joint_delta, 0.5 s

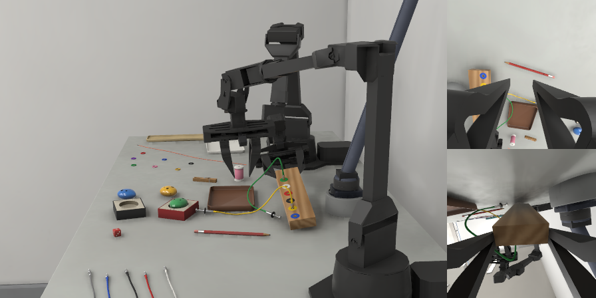R joints 65 12 156 151 67 -165, 134 -103 75, -3 98 -20, -99 0 15, 60. L joints 52 -1 103 7 73 -38, 267 171 160, -5 -13 -99, 100 3 -6, 31. Camera 333 1450 527, -2 -97 -24, -100 3 -2

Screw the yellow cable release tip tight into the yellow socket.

R454335529301263665495 L410441514421567781500
